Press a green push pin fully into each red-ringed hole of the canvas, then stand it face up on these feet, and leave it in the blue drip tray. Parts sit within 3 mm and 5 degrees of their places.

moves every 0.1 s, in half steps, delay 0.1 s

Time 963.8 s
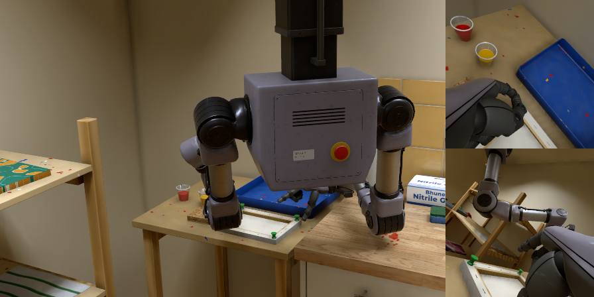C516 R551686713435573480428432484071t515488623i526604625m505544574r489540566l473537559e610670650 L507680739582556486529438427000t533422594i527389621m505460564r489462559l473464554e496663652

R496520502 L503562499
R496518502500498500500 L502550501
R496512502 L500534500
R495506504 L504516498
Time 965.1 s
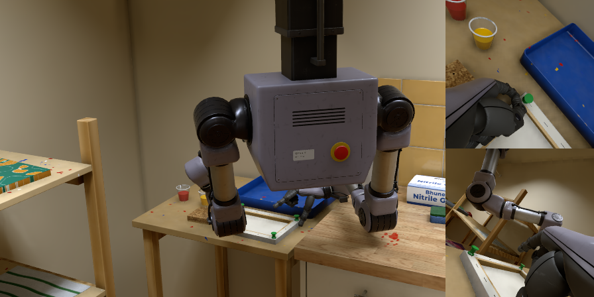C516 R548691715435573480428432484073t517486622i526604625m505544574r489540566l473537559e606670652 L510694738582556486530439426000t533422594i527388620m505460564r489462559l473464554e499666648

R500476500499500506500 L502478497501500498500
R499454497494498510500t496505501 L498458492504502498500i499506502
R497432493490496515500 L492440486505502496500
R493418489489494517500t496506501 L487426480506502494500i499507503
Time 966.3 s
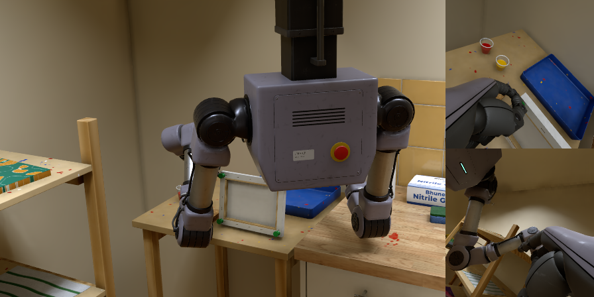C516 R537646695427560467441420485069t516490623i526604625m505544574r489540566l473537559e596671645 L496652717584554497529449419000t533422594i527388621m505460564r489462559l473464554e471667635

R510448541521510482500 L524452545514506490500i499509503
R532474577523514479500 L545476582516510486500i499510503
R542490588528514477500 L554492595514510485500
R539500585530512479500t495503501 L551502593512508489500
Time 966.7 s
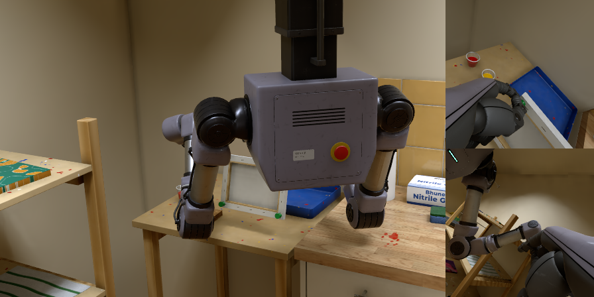C516 R543640709436576485427435479069t516490623i526604625m505544574r489540566l473537559e600667660 L503645731588547498522455413000t533422594i527389621m505460564r489462559l473464554e480665647

R536506582531510481500 L550504590511506490500
R541508585535508482500t495504501 L555506593511504490500i499510503
R543510586538508484500 L555506593511504490500
R543512583538508484500t495506501 L554506590510504492500i499510504
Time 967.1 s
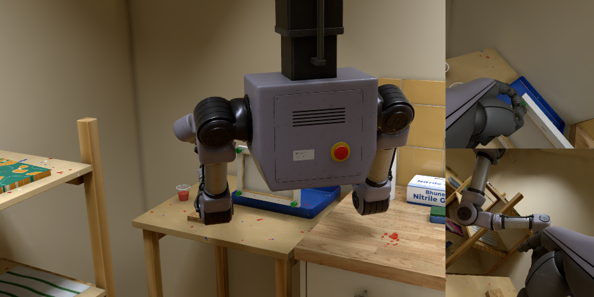C516 R551642725446584505418449472072t515487622i526604625m505544574r489540566l473537559e604663668 L512646748591542499517460410000t533422594i526390621m505460564r489462559l473464554e490661657

R543514583542506482500 L556506592509502494500i499510504
R541514582542504482500 L557506590508500495500
R539518581540504478500 L556506587507500497500
R537520580538504477500 L555504582i499510503
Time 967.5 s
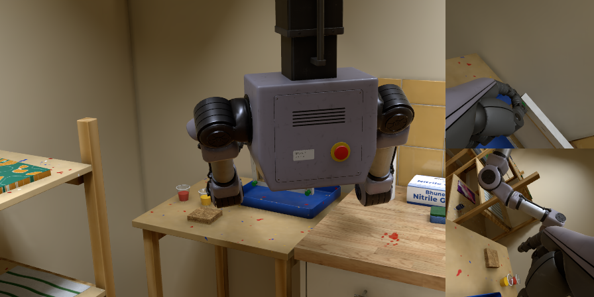C516 R561645744459585532411471465070t516489623i526604625m505544574r489540566l473537559e608659675 L522647768593538500515465408000t533422594i526389621m505460564r489462559l473464554e498652669

R535520576536504476500t494504500 L555504579503500499500
R534522573533504473500 L554506576503500499500
R531524571529504473500t494504500 L551510569503500499500i499510503
R527526566525502475500 L546514562502498501500
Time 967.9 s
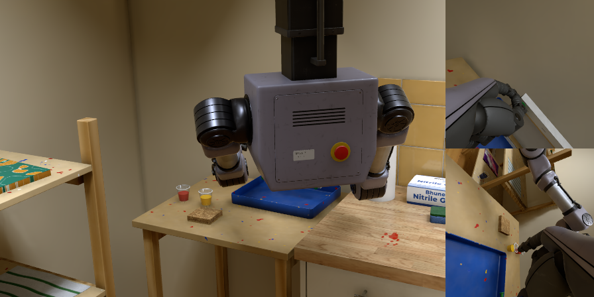C516 R570650760477581554407497465070t515489623i526604625m505544574r489540566l473537559e605656680 L532648785593537502515466407000t533422594i526390621m505460564r489462559l473464554e503640680

R525536558523500479500 L544524554501496503500
R518544539518498483500 L536534537498496503500
R503552511512496484500 L520544510495498504500
R488550485507492488500 L502542485492500502500
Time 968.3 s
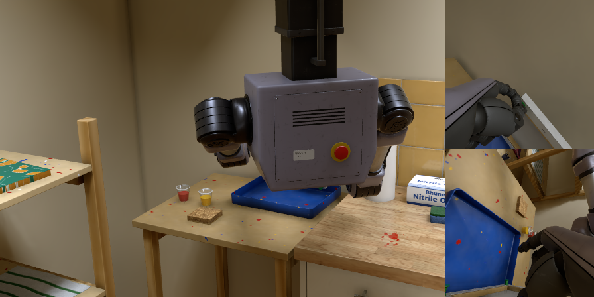C516 R575660771490575565407517466069t515489623i526604625m505544574r489540566l473537559e600655680 L539655796592539505520465408000t533422594i526390621m505460564r489462559l473464554e505628688

R477538465503490492500 L488530467487502501500
R470522453500490500500 L481516455485504502500
R465510447497490505500 L474506451483506504500
R462508443492490509500 L473506445482506506500
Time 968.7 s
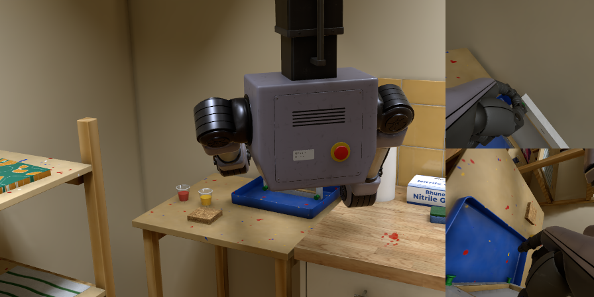C516 R570665761487575565410518461070t514489622i526604625m505544574r489540566l473537559e595660672 L533659787591541501521457412000t533422594i526390621m505460564r489462559l473464554e504636683

R460508442490492513500 L474508444480504509500
R462512441489492514500 L474512444480504509500
R460520442486494515500 L474522444479504508500i499509502
R463534449486494515500t497504501 L478536449478502510500
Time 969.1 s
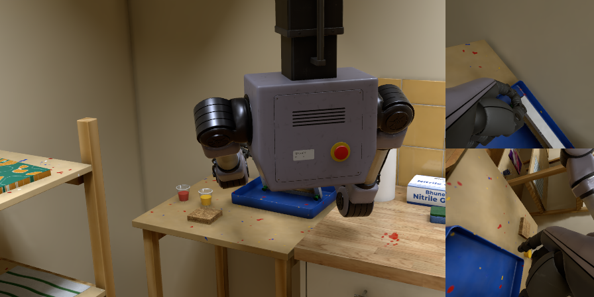C516 R563667750479577560410509458070t513489622i526604625m505544574r489540566l473537559e592663666 L526661777589546496524448418000t533422594i526391622m505460564r489462559l473464554e503641679

R470550460486496515500 L488552459476500511500
R477564472485498512500t498504501 L496564472476498511500i499509503
R483574485489498507500 L503572483479498511500
R488574493492498505500 L507572493481496512500
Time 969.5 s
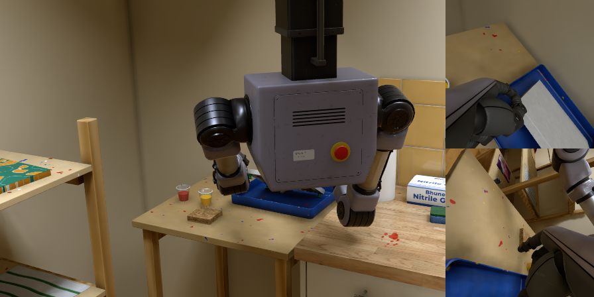C516 R558679741472581552410496457071t515487622i526604625m505544574r489540566l473537559e591667656 L522672770585553492531438428000t533422594i526391621m505460564r489462559l473464554e503645675

R491570492493498503500 L509568494482496510500i499509503
R494556491 L510556492487498506500
R493544493499496502500 L507544493490498505500
R493530496 L507532493i499509503
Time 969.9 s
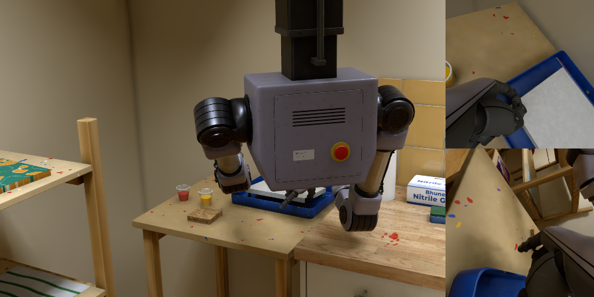C516 R556694739471583548410493457070t516489623i526604625m505544574r489540566l473537559e592669651 L521687768581558489539433437000t533422594i526390621m505460564r489462559l473464554e505644676

R496512500499498502500 L508516495497502501500
Rt496504500 L507506497i499509503
hold
hold
R504500498t495503500 L499500502
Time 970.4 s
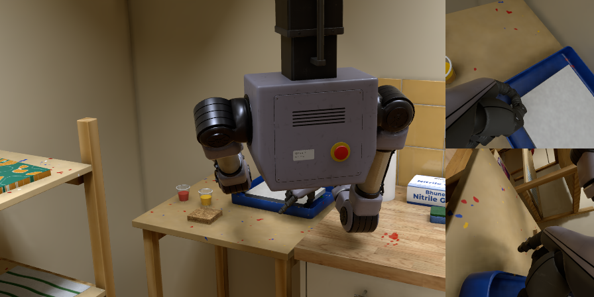C516 R556696739470583548410492457069t516489623i526604625m505544574r489540566l473537559e592669651 L521688768581558489540433437000t533422594i526390621m505460564r489462559l473464554e505644676

R509500494 L491498506498502499500
R511496493 L490496508
R511488493 L491488506
R510472495t500500501 L492470505i500499500
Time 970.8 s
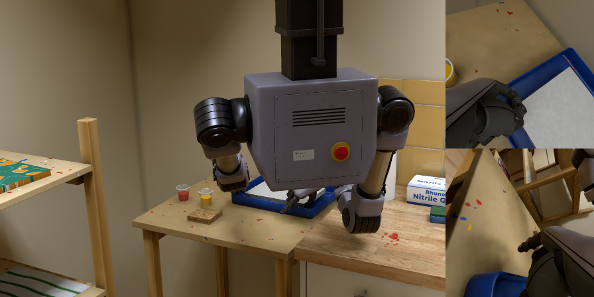C516 R558695738470583548410492457067t511492623i526604625m505544574r489540566l473537559e594670650 L519687769581558488539433437000t533422594i526398624m505460564r489462559l473464554e503643678

R508456495t503497501 L494454506i501494498
R511450493t504496500 L489436510i501493498
R516448489 L483422513
R519450488 L480420513i500497499
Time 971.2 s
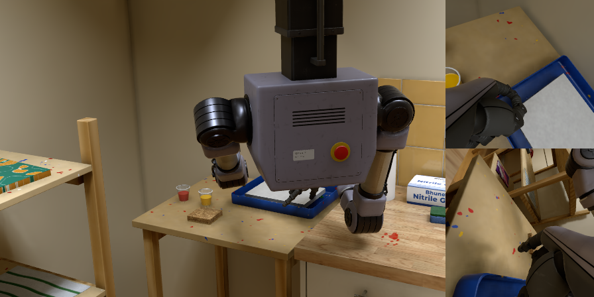C516 R560687736470583548410492457070t514489623i526604625m505544574r489540566l473537559e596670650 L518678771581558488539433437000t533422594i526393622m505460564r489462559l473464554e502641679

R516456489 L481430512
R512466491 L488446509
R508478495 L492464505
R504490498 L496484502
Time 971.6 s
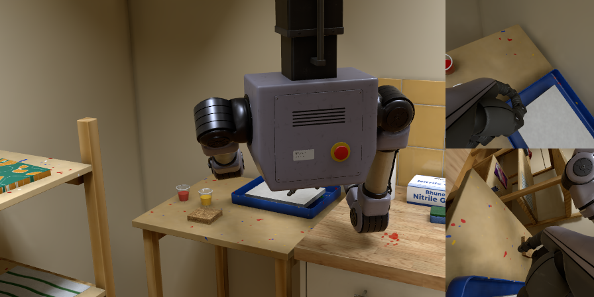C516 R563677734470583548410492457071t515488623i526604625m505544574r489540566l473537559e600670652 L514662773581558488539433437000t533422594i526390621m505460564r489462559l473464554e500635684

hold
R500500500
hold
hold
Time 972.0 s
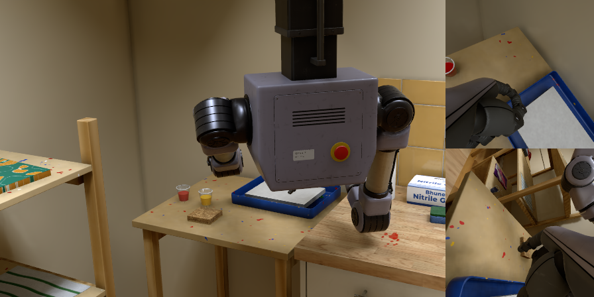C516 R564676733470583547410492456071t515488623i526604625m505544574r489540566l473537559e600670652 L513661773581558488539433437000t533422594i526390621m505460564r489462559l473464554e499634684

hold
hold
hold
hold
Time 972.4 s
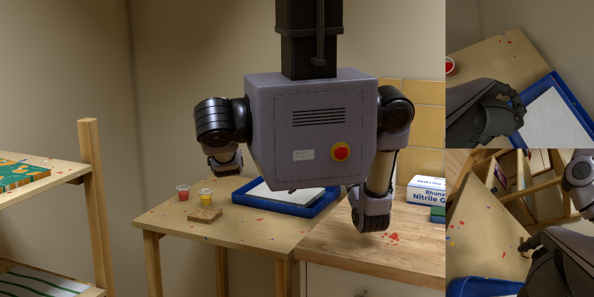C516 R564676734470583547410492456071t515488623i526604625m505544574r489540566l473537559e601670652 L513661773581558488539433437000t533422594i526390621m505460564r489462559l473464554e499634684

hold
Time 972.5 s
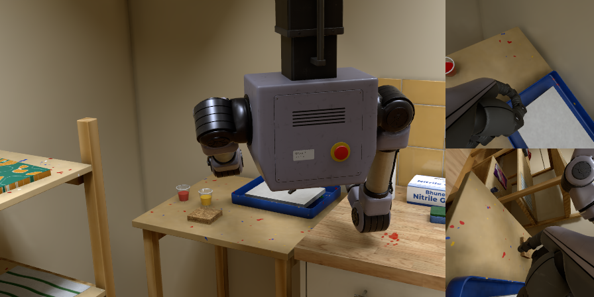C516 R564676734470583547410492456071t515488623i526604625m505544574r489540566l473537559e601670652 L513661773581558488539433437000t533422594i526390621m505460564r489462559l473464554e499634684

hold
hold
hold
hold
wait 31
done
